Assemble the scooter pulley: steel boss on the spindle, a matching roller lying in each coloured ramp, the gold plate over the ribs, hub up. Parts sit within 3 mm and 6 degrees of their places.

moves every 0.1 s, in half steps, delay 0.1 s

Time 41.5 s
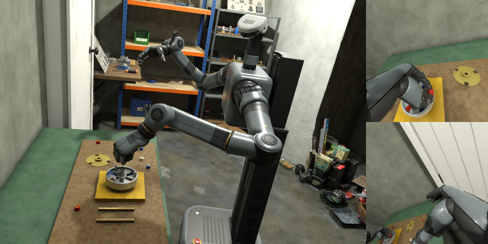C523 R467576612498538408400504504096t517487622i529606624m506607625r482607621e546618694 L462638471492595530585490552001t517468623i524443625m506457570r487460562e576605456

L501512477496514500500
L501512492
L501508498
L502504501
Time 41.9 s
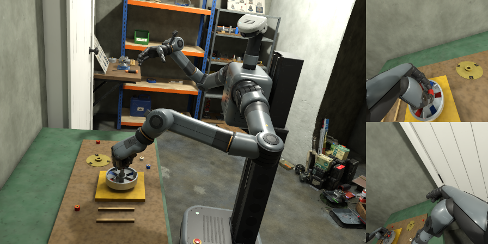C523 R467576612498538408400504504096t517487622i529606624m506607625r482607621e546618694 L462640466495596528590491544001t517468623i524443625m506457570r487460562e577604456

hold
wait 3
L499506502501502498500
L497510501
L497512501499502497500
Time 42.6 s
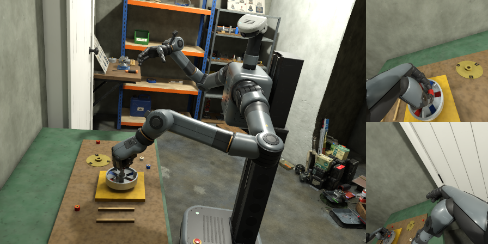C523 R467576612498538408400504504096t517487622i529606624m506607625r482607621e546618694 L463641466496596528590491543001t517468623i524443625m506457570r487460562e577605456

L497514501499502497500
L499512502
L500512500
L500508500
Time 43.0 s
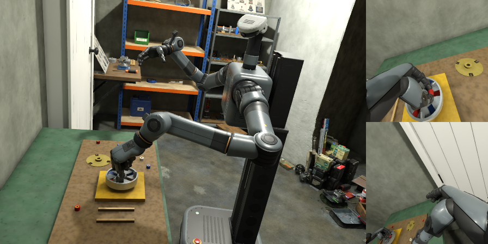C523 R467576612498538408400504504096t517487622i529606624m506607625r482607621e546618694 L462644467498596528590490542001t517468623i524443625m506457570r487460562e576605456

L500504500
hold
hold
hold
